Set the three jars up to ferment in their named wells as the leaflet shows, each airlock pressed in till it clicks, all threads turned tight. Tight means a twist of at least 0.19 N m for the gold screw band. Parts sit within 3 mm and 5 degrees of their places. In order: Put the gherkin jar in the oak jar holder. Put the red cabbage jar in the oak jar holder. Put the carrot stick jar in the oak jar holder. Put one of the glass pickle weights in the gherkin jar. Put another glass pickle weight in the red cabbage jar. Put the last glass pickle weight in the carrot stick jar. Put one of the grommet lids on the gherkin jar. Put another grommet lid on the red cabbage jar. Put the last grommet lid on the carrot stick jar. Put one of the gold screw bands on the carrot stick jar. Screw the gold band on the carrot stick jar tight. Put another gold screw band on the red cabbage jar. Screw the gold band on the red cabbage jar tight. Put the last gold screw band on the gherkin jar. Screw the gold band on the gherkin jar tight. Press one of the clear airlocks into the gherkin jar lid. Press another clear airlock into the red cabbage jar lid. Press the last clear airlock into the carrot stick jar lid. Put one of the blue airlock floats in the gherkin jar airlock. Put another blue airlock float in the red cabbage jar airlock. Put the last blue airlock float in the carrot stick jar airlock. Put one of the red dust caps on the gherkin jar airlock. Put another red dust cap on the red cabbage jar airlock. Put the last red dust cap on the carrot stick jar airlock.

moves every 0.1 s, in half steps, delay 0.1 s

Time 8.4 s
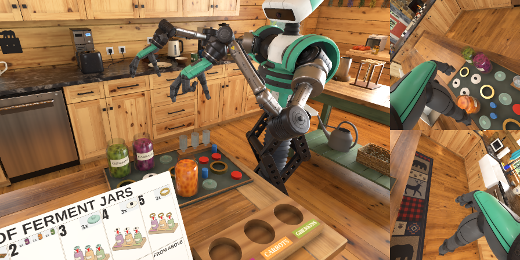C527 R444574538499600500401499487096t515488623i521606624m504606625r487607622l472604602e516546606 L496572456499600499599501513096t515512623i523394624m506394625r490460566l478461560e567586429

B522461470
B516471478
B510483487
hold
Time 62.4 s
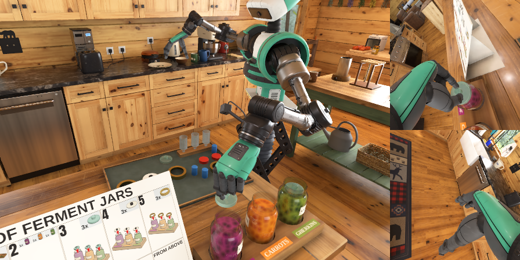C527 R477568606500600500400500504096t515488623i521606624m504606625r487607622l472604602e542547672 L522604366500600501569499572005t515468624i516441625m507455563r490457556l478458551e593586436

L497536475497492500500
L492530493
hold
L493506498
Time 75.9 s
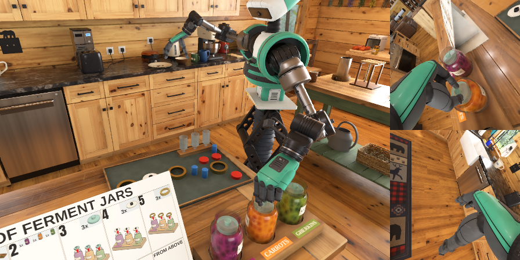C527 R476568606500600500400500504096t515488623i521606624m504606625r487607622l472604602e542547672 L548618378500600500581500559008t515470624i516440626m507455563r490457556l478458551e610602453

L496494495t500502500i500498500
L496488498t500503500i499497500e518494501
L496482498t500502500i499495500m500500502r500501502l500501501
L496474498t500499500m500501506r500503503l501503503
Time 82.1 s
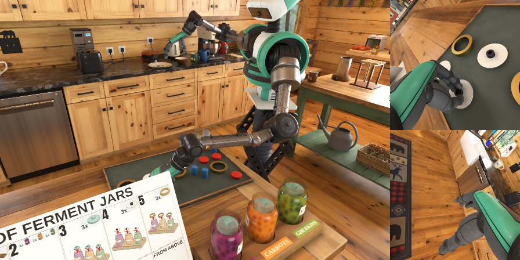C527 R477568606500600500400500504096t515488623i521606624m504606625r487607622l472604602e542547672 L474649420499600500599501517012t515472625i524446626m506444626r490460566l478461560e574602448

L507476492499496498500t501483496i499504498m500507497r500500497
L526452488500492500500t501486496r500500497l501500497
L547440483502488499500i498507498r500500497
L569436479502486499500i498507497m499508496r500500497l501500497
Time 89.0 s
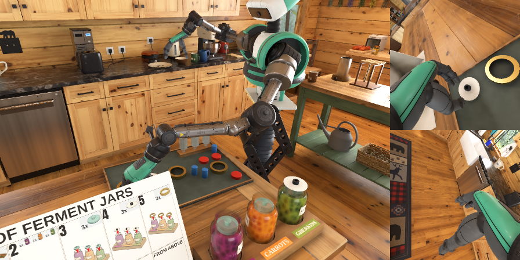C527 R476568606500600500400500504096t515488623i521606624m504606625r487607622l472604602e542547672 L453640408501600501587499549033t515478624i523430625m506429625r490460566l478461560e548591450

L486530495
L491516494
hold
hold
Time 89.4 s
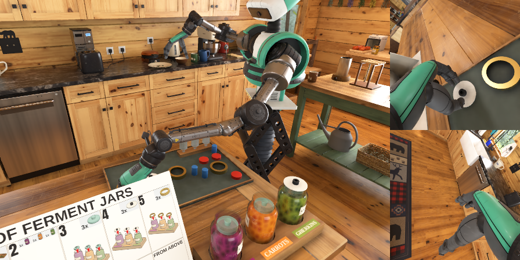C527 R477568606500600500400500504096t515488623i521606624m504606625r487607622l472604602e542547672 L452644408500600500587500549033t515478624i523430625m506429625r490460566l478461560e547591452

hold
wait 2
L494510495
hold
hold
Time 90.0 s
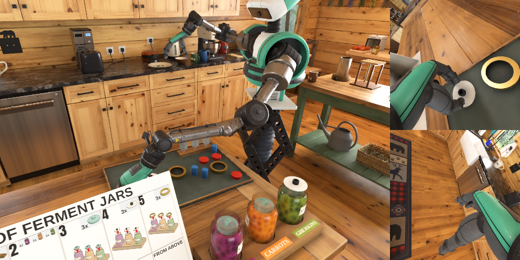C527 R477568606500600500400500504096t515488623i521606624m504606625r487607622l472604602e542547672 L452644409500600500587500549033t515478624i523430625m506429625r490460566l478461560e548592452

hold
L493520490t500495500i500504500m500505500
L492534489
L492538489t500495500i500504500m500505500
L493532490t500496500i500504500m500505500
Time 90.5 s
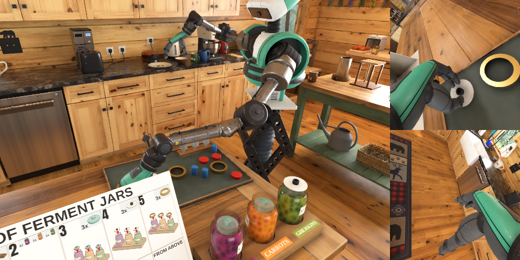C527 R477568606500600500400500504096t515488623i521606624m504606625r487607622l472604602e542547672 L452648408500600500587500548025t515473624i523433625m506434625r490460566l478461560e547592452

L491522492t500496500i500504500m500505500
Lt500496500i500504500m500505500
Lt500495500i500504500m500505500
Lt500495500i500504500m500505500
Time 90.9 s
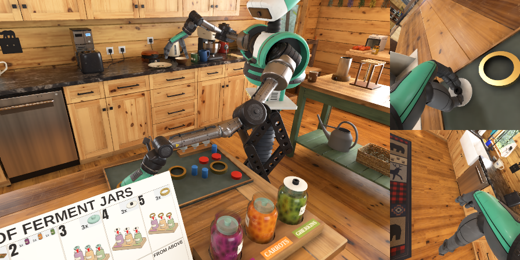C527 R477568607500600500400500504096t515488623i521606624m504606625r487607622l472604602e542547672 L452649408500600500587500549015t515469625i523439625m506440626r490460566l478461560e546592453

Lt500495500i500504500m500500499
Lt500499499i500504500
Lt500499499i500505500
L493512490t500493498i500502499m500504499
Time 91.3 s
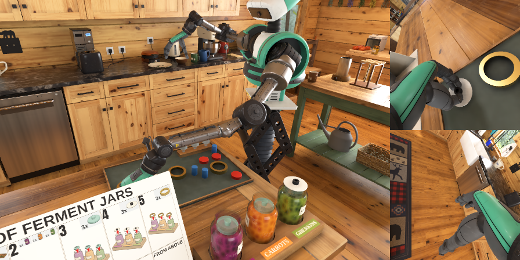C527 R477568606500600500400500504096t515488623i521606624m504606625r487607622l472604602e542547672 L452649408500600500587500549013t515469625i524442626m506440625r490460566l478461560e546592453

L494494492t501487497i499503498m500506499r500500497l501500497
L494472492500498500500t502482495i499505498m500507498
L497440492500496500500t501486496i499505498r500500497
L504420492502492499500t501490497m500506497r500500497l501499497
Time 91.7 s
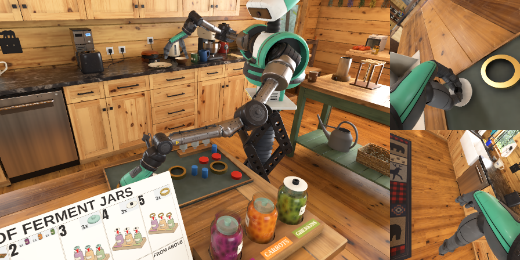C527 R476568606500600500400500504096t515488623i521606624m504606625r487607622l472604602e542547672 L452645408499600500587500549010t515466624i524442625m506440626r490460563l479461557e547592452

L514404492502492499500m499507497
L526398491502490499500t501488497m499508497r500500497l500500498
L541398488502490499500t501486496i499506498r500500497l500500498
L554404483502490499500t501485495l500500498
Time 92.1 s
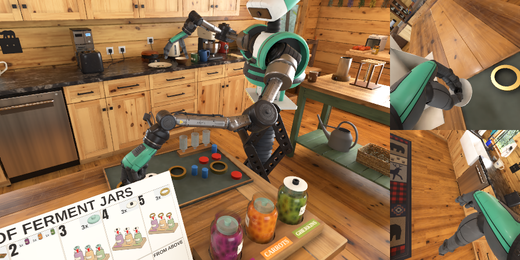C527 R476568606500600500400500504096t515488623i521606624m504606625r487607622l472604602e542547672 L457624408499600500584501555010t515466625i524442625m506441625r490460560l479460554e553590446

L568414478502490499500m500508496r500499498l500499498
L575424474502490499500r500499498
L582436467502490499500l500499499
L589448459500492497500
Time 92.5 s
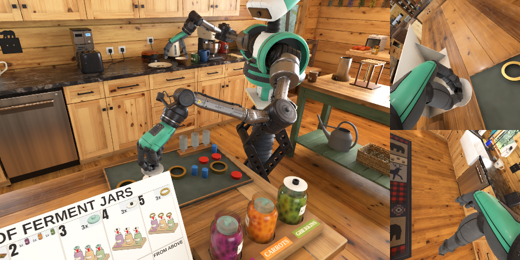C527 R476568606500600500400500504096t515488623i521606624m504606625r487607622l472604602e542547672 L473606404499600500579501561009t516466624i524442625m506441625r490459557l479459552e566586438

L595462450500492497500t501486496r499499499l500499499
L596474442500490497500
L595486430500488497500
L590496424500490497500r500498499
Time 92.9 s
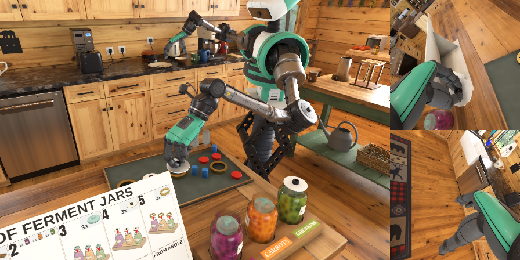C527 R477568606500600500400500504096t515488623i521606624m504606625r487607622l472604602e542547672 L496598393499600499575501567009t516466625i524442625m506441625r490458556l478458551e583586436

L584506416500490497500
L579516412500490497500
L573524407502490499500
L565530405502490499500
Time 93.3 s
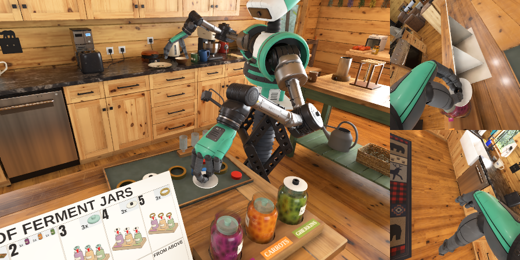C527 R476568606500600500400500504096t515488623i521606624m504606625r487607622l472604602e542547672 L511599378499600500570501571009t516466625i524442625m506441625r490457556l478458551e587588437

L551536413499490498500
L537542428499492498500
L520544456
L505542479500498500500
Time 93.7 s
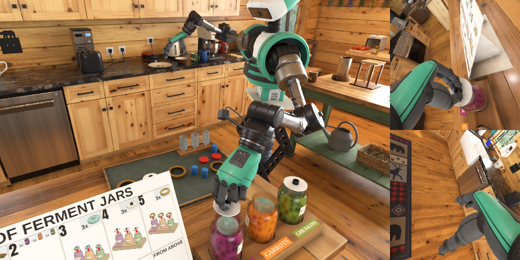C527 R477568606500600500400500504096t515488623i521606624m504606625r487607622l472604602e542547672 L522607362500600501566500575009t516466625i524442625m506441625r490457556l478458551e588588437

L495528494
L493514498t500490497i499503499m500507497
hold
hold
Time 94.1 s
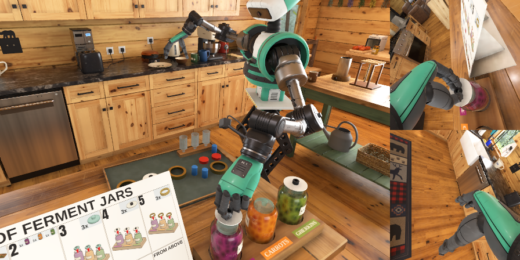C527 R476568606500600500400500504096t515488623i521606624m504606625r487607622l472604602e542547672 L523610361500600500566500576010t516466625i524442625m507441625r490457556l478458551e589589438

Lt500490497m499507497
hold
L492506496
L491504494
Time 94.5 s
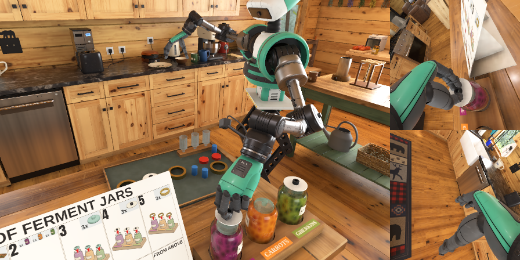C527 R476568606500600500400500504096t515488623i521606624m504606625r487607622l472604602e542547672 L523610361500600500566500576010t515467625i524442625m506441625r490457556l478458551e589589438

L491504494500500500500
hold
L495506496
hold
L495506496498500497500
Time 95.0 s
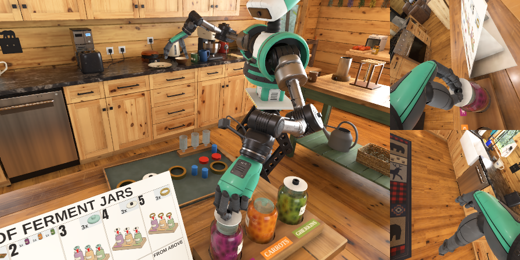C527 R476568606500600500400500504096t515488623i521606624m504606625r487607622l472604602e542547672 L522610361500600500565500576010t515467625i524442625m506441625r490457556l478458551e588589437

L493504498496500491500
L493504498496500491500
hold
L493504498
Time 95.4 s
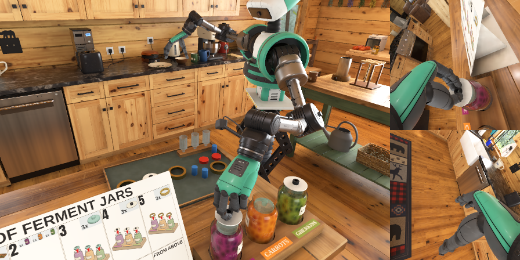C527 R476568606500600500400500504096t515488623i521606624m504606625r487607622l472604602e542547672 L522610361505600497565499576010t515467625i524442625m506441625r490457556l478458551e588588437

hold
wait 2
L494512495
L494520495
L493524498
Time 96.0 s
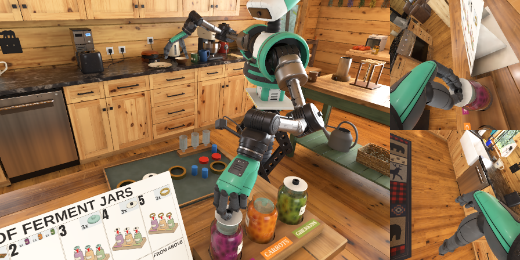C527 R476568606500600500400500504096t515488623i521606624m504606625r487607622l472604602e542547672 L522611361505600497565499576010t515467625i524442625m506441625r490457556l478458551e588589437

L493520498e522512509
hold
L495508496
hold
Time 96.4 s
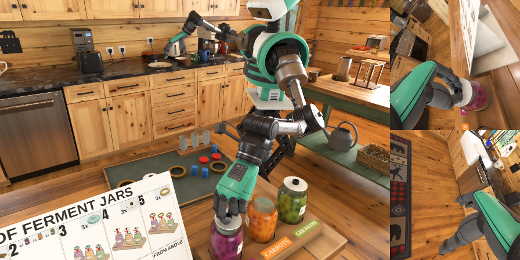C527 R476568606500600500400500504096t515488623i521606624m504606625r487607622l472604602e542547672 L522613361505600497565499576010t515467625i524442625m506441625r490457556l478458551e589589437

hold
L493508498t500495499i500502500m500504499
Lt500501500i500501500m500501500
Li500499500m500499500
L495506496t500501500i500498500m500498500
Lt500502500i500497500m500497500
L494502495t500503500i500497500m500497500
L492488496t500509500i500490500m500492500r500502504l500501503
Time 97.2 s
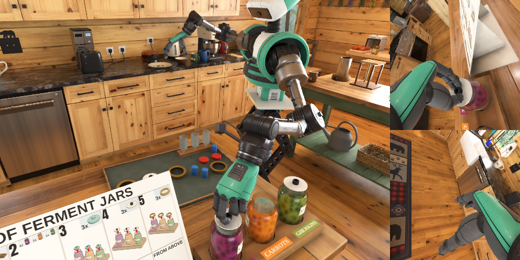C527 R476568606500600500400500504096t515488623i521606624m504606625r487607622l472604602e542547672 L522613361505600497565499576014t515469625i524440625m506439626r490457556l478458551e589589437

L490470500500502500500t500509500i500489500m500492500
L475458521501504502500t500505500i500493500r500502507l501502506
L459460545501506502500r500500504l500501503
L441482568501510502500r500500503l500500503
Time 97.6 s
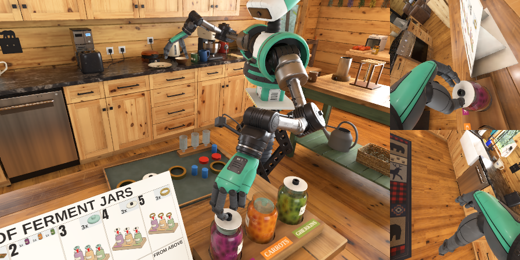C527 R477568606500600500400500504096t515488623i521606624m504606625r487607622l472604602e542547672 L521607363504600497566499575033t515477625i524430625m506430626r490459560l478460555e589587436

L432504582503512500500r500500502l500500502
L428520588503514500500r500500502
L427528586503516500500r500500502e510526517
L428536585504518502500l501500501e510524517
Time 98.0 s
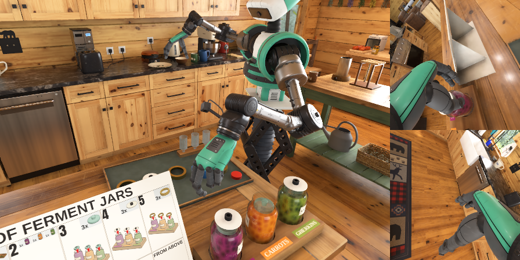C527 R476568606500600500400500504096t515488623i521606624m504606625r487607622l472604602e542547672 L507606382503600497573500569033t515477625i524430625m506430626r490459564l478460558e587591438

L429538586504520502500r500501501
L429540586502522503500r500501501
L428542585502524503500l500501501
L428546585504526502500
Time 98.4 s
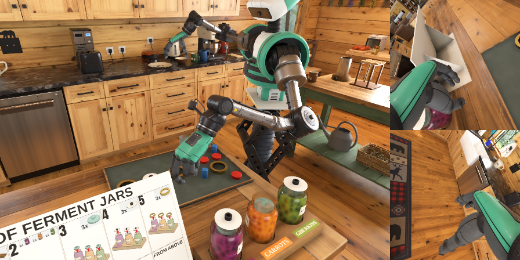C527 R477568606500600500400500504096t515488623i521606624m504606625r487607622l472604602e542547672 L495612397502600497581500559033t515477625i524430625m506430626r490460566l479460559e585593440

L430548584504528502500
L431550585504530502500
L433552584504530502500
L432554582504532502500
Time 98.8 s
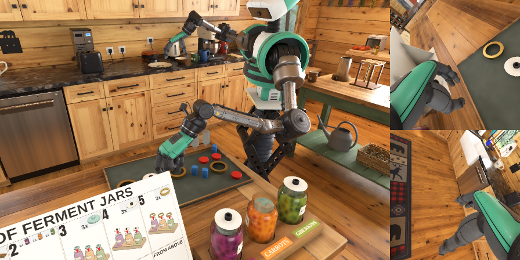C527 R476568606500600500400500504096t515488623i521606624m504606625r487607622l472604602e542547672 L482621415501600498590499543033t515477625i524430625m506430626r490460566l478461560e580596442

L433556581504534502500
L435560580502536503500
L437562576501536502500
L444560566503534500500
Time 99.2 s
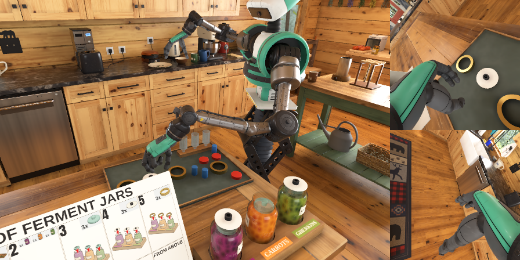C527 R476568606500600500400500504096t515488623i521606624m504606625r487607622l472604602e542547672 L468632435500600499599500516033t515477625i524430625m506430626r490460566l478461560e569600448

L453556552503530500500
L470552530501520502500
L485546511501510502500
L494530499501504502500
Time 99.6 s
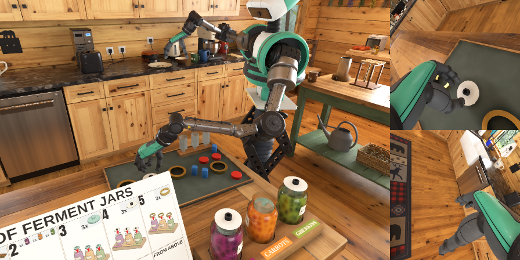C527 R476568606500600500400500504096t515488623i521606624m504606625r487607622l472604602e542547672 L460642445501600500600499498033t515477625i524430625m506430626r490460566l478461560e563602452

hold
hold
hold
L495520496t500495499i500502500m500503499
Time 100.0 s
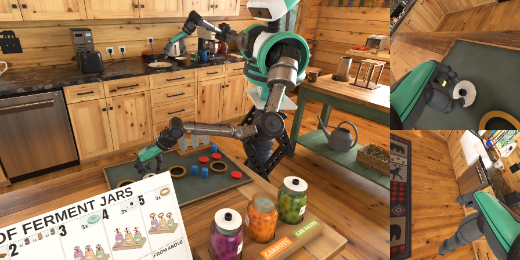C527 R477568606500600500400500504096t515488623i521606624m504606625r487607622l472604602e542547672 L460644445500600500600500497033t515477625i524430625m506430626r490460566l478461560e564602452

L495534496t500493499i500505500m500506499
L495538496m500505500
L495530496t500496500i500505500m500504500
L495520496t500497500i500505500m500504500
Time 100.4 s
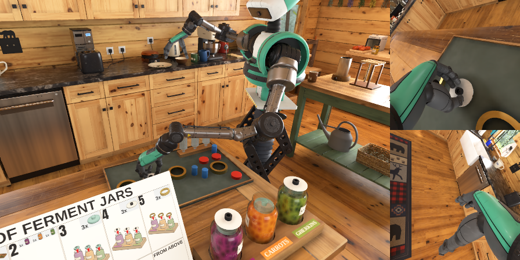C527 R476568606500600500400500504096t515488623i521606624m504606625r487607622l472604602e542547672 L460650445500600500600500497021t515471624i524435625m506435625r490460566l478461560e563603453

Lt500497500i500505500m500504500
Lt500496500i500505500m500504500
Lt500496500i500505500m500504500
Lt500495500i500505500m500505500
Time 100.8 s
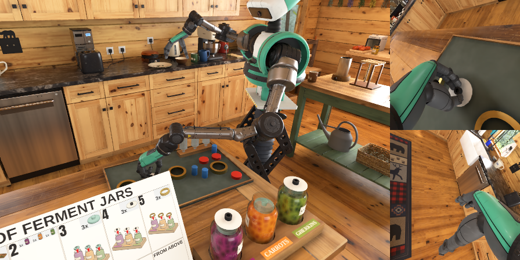C527 R477568606500600500400500504096t515488623i521606624m504606625r487607622l472604602e542547672 L460649445500600500600500497014t515469625i524441626m506440625r490460566l478461560e563603454

Lt500494500i499506500m500499500
Lt500496499i499502499m500501499
L496510495t501490497i499503498m500504498r500500498l500499498
L500496493500498500500t501485495i498506497m500507497r500500497l501500497
L503478488500494500500t501485495i498507497r500500497l501499497
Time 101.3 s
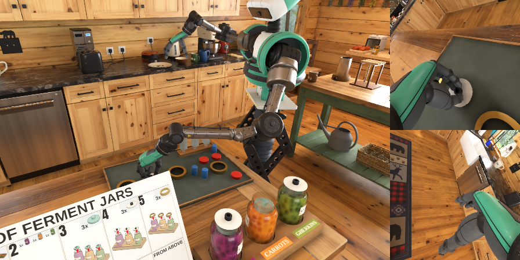C527 R477568606500600500400500504096t515488623i521606624m504606625r487607622l472604602e542547672 L460649445500600500600500497011t515468625i524442626m506440625r490460566l478461559e563603453

L521460475500488500500t501491497i499505498m499505498r500500497l501499497
L540452460502482499500r500500497
L558448447500476500500t501490497r500500497l500500498
L568448440500474500500t501488497m500506498r500500497l500500498
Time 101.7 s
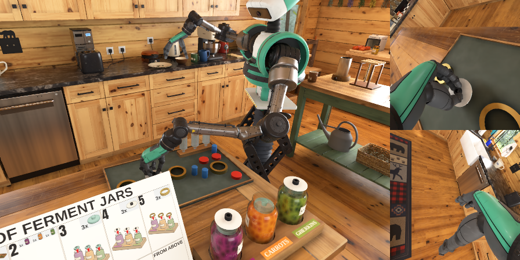C527 R476568606500600500400500504096t515488623i521606624m504606625r487607622l472604602e542547672 L467640440500600500600500507010t515467624i524443625m506441625r490460561l479460555e572601448

L573450437502474499500t501487496i499506498l500500498
L573450437502476499500m500507497r500499497l500499498
L574452436500478497500l500499498
L576454434500478497500
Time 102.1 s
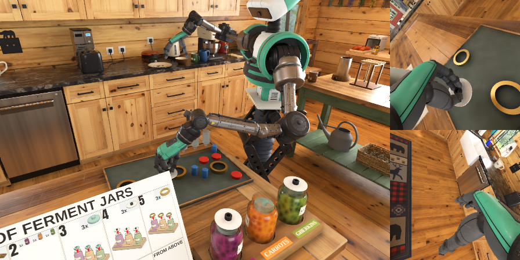C527 R476568606500600500400500504096t515488623i521606624m504606625r487607622l472604602e542547672 L483629428499600500597501525010t515466624i524443625m506441625r490459558l479459552e587598444

L576456434500480497500r500499499l500499499
L579458435500480497500
L578458433500482497500
L579460432500482497500r499499499
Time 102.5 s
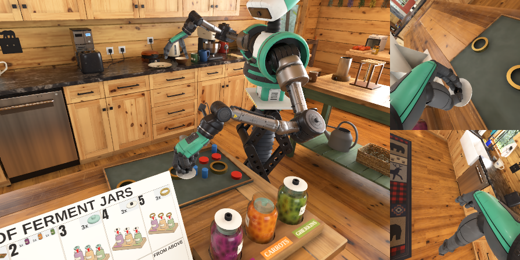C527 R477568606500600500400500504096t515488623i521606624m504606625r487607622l472604602e542547672 L499619415499600500592501538009t515466624i524443625m506441625r490458556l478458551e598597444

L579462432499484498500
L580464434499484498500
L582466432500486497500
L582468432500488497500
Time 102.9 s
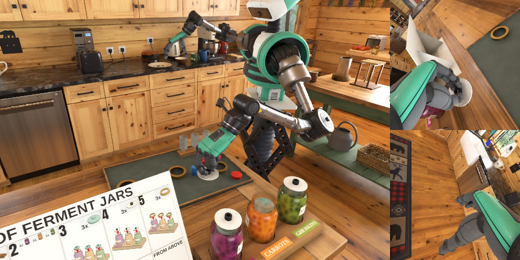C527 R476568606500600500400500504096t515488623i521606624m504606625r487607622l472604602e542547672 L516610402499600500587501549009t515466624i524443625m506441625r490458556l478458551e605597446

L582472430502488499500
L582476430502490499500
L584482428500490497500
L582492432499492498500
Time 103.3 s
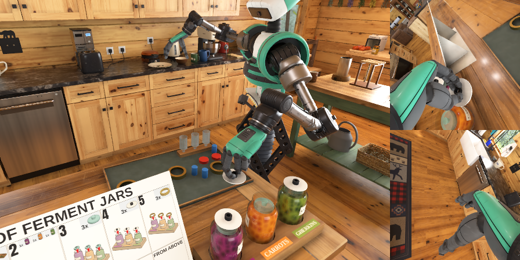C527 R476568606500600500400500504096t515488623i521606624m504606625r487607622l472604602e542547672 L532604390499600500584500555009t515466624i524443625m506441625r490458556l478458551e608596447

L570512444500494500500
L552530457500494500500t500489497i499505499m500506498r500499500
L527540473t501487496i499505498m500507497
L506540488t500491497i499504499m500505498
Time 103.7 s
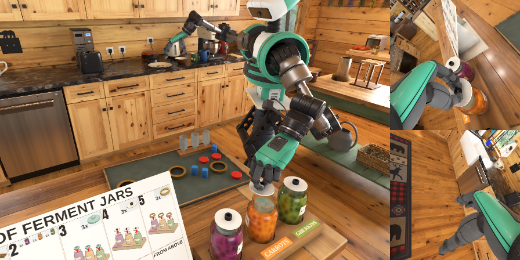C527 R477568606500600500400500504096t515488623i521606624m504606625r487607622l472604602e542547672 L547605379499600500581501559010t515466624i524443625m506441625r490458556l478458551e611596449

L495526496
hold
hold
L498504497
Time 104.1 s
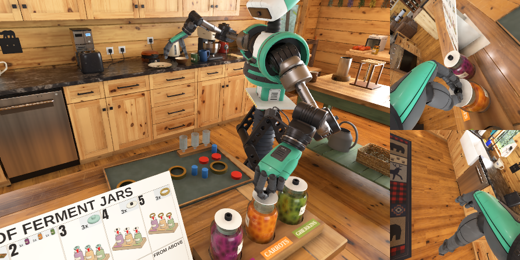C527 R476568606500600500400500504096t515488623i521606624m504606625r487607622l472604602e542547672 L548610378500600500580500559010t515467624i524443625m507441625r490457556l478458551e611598450

hold
hold
L498504497
hold
hold
L498504497
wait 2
L496514498
L496522498
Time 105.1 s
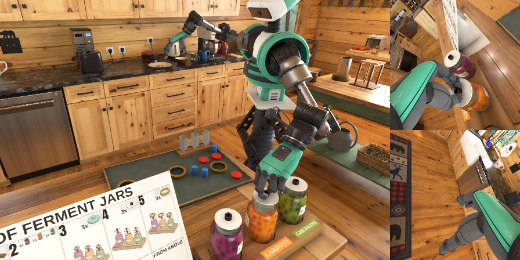C527 R477568606500600500400500504096t515488623i521606624m504606625r487607622l472604602e542547672 L549610378500600500580500559010t515467624i524443625m507441625r490457556l478458551e612598450

L496522498
L496518498
hold
L496508498
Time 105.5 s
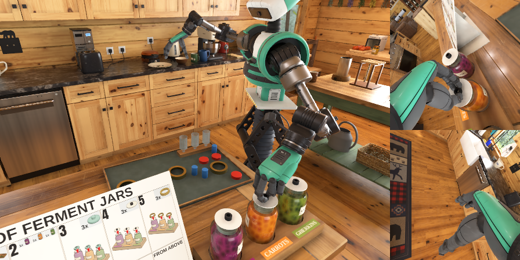C527 R476568606500600500400500504096t515488623i521606624m504606625r487607622l472604602e542547672 L549613378500600500580500559010t515467624i524443625m507441625r490457556l478458551e612599451

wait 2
L495508496t501495499i500502499m499503499
Lt501500500i501500500m500501500
Lt500501500i500499500m500499500
Lt500502500i499498500m500498500
L498506497t500502500i499497500m500497500
L498502497t500503500i500496500m500497500
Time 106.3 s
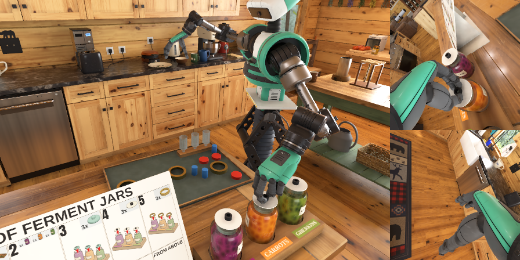C527 R477568606500600500400500504096t515488623i521606624m504606625r487607622l472604602e542547672 L549613378500600500580500559013t515468624i524442625m507440625r490457556l478458551e612599452

L495488496t500509500i500490500m500492500r500502503l501502502
L492470499t500514500i500485500m500487500r500503504l500501503
L477460517500496500500t500516500i500483500m500484500r500501506l500502505
L457462536500492500500t500517500i500483500m500483500r500500504l500501504
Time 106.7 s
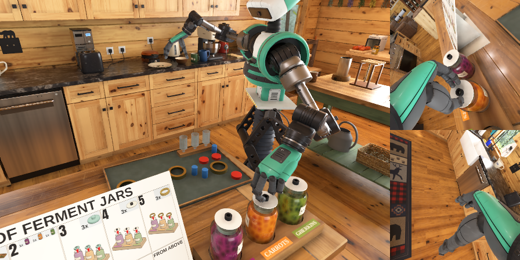C527 R476568606500600500400500504096t515488623i521606624m504606625r487607622l472604602e542547672 L548610378500600500580500559031t515477624i524431625m507431625r490459559l478459553e611598450

L436478555502490499500t500517500i500483500m500483500r500500502
L421494565502488499500t500517500i500483500m500483500r500500502l501500502e503508508
L414508568502488499500i500488500m500488500r500500502
L412518567500488500500r500500502l500500502
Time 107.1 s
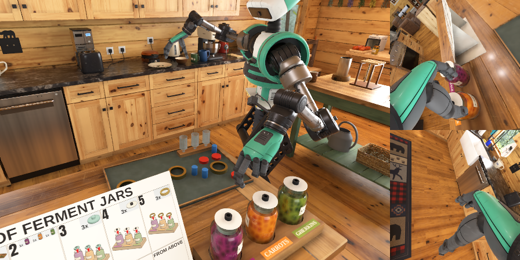C527 R476568606500600500400500504096t515488623i521606624m504606625r487607622l472604602e542547672 L535605391500600500575500566081t514502625i524405626m507406626r490459563l478461558e609598449

L409524562501488502500r500500502
L408528560501490502500l500500501
L405530557501490502500
L404534555500488500500
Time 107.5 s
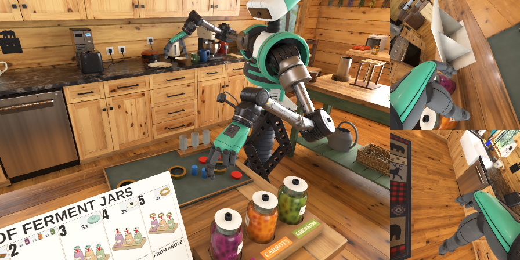C527 R477568606500600500400500504096t515488623i521606624m504606625r487607622l472604602e542547672 L518609404500600500570500572088t514505624i524402626m507402626r490459566l478461559e602598446

L402536552503488500500e466496488
L401536548503490500500
L399538545501490502500
L398540543501488502500
